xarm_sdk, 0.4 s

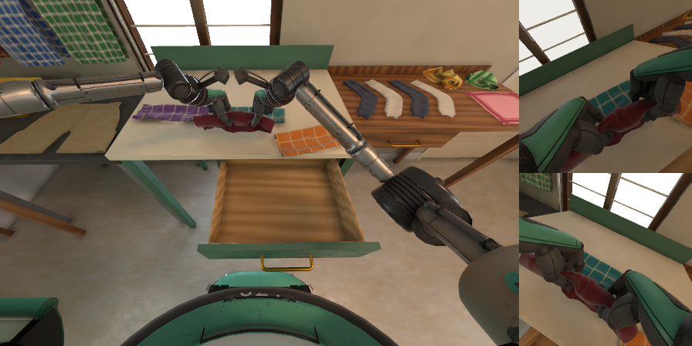R 596 18 925, -3 30 -95, 99 10 0, 0, tips 16 38 123, 17 57 125, 6 45 63, -10 43 56, -22 42 51. L 601 100 924, -4 -31 -95, -99 11 0, 0, tips 16 -41 123, 17 -56 124, 7 -45 62, -10 -43 56, -22 -42 51. Base. Head 0 48. Camera 128 -1 1294, 58 0 -82, 0 -100 0
right.set_servo_cartesian([596.0, 17.5, 925.5, -179.8, -17.8, 95.7])
right.set_gripper_position(0)
right.move_thumb(16.3, 37.7, 123.4)
right.move_index(16.6, 56.8, 125.2)
right.move_middle(6.2, 44.8, 63.1)
right.move_ring(-9.9, 42.8, 55.9)
right.move_little(-21.8, 41.7, 51.1)
left.set_servo_cartesian([601.0, 100.3, 923.7, 179.9, -17.9, -96.2])
left.set_gripper_position(0)
left.move_thumb(16.0, -40.9, 123.2)
left.move_index(17.1, -56.0, 124.2)
left.move_middle(6.6, -45.0, 62.3)
left.move_ring(-10.5, -42.6, 55.7)
left.move_little(-22.1, -42.0, 51.1)
base.move(0.0, 0.0, 0.0)
head.move(0.1, 48.1)

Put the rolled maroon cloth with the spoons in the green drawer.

right.set_servo_cartesian([590.1, 15.7, 925.1, -179.7, -17.8, 95.8])
right.move_thumb(16.3, 51.6, 118.4)
right.move_index(19.0, 40.9, 119.0)
right.move_middle(6.2, 44.9, 63.1)
right.move_ring(-10.1, 42.9, 55.8)
right.move_little(-21.2, 40.8, 51.4)
left.set_servo_cartesian([595.3, 98.4, 924.2, 179.9, -18.0, -96.2])
left.move_thumb(16.8, -54.0, 118.2)
left.move_index(18.3, -44.3, 119.8)
left.move_middle(6.5, -45.0, 62.2)
left.move_ring(-10.7, -42.6, 55.8)
left.move_little(-21.4, -41.2, 51.4)
base.move(0.0, 0.2, 0.0)
